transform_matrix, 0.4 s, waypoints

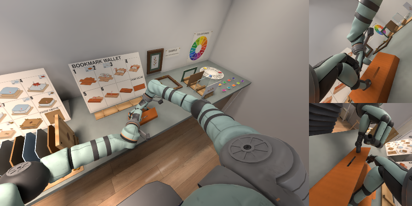R 525 -237 8, -5 1 -100, 0 100 1, 81, tips 13 -31 89, 18 109 90, 4 111 91. L 491 -215 65, 50 -36 -79, -63 47 -62, 2, tips 14 -14 103, 16 -27 66, 5 -30 61. Base. Camera 124 -46 579, 57 -41 -72, -53 -85 6
right matrix: -0.999 0.001 -0.047 0.525 0.000 1.000 0.013 -0.237 0.047 0.013 -0.999 0.008; gripper: 0.081; thumb: 0.013 -0.031 0.089; index: 0.018 0.109 0.090; middle: 0.004 0.111 0.091
left matrix: -0.597 -0.631 0.496 0.491 -0.802 0.473 -0.365 -0.215 -0.004 -0.615 -0.788 0.065; gripper: 0.002; thumb: 0.014 -0.014 0.103; index: 0.016 -0.027 0.066; middle: 0.005 -0.030 0.061
base: 0.000 0.000 0.000

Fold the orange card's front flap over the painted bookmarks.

right matrix: -0.999 -0.002 -0.050 0.526 -0.003 1.000 0.027 -0.238 0.050 0.027 -0.998 0.003; thumb: 0.010 -0.030 0.089; index: 0.017 0.108 0.091; middle: 0.003 0.111 0.091
left matrix: -0.586 -0.651 0.482 0.488 -0.810 0.478 -0.340 -0.216 -0.009 -0.590 -0.807 0.043; gripper: 0.003; thumb: 0.014 -0.013 0.104; index: 0.016 -0.027 0.067; middle: 0.005 -0.029 0.061
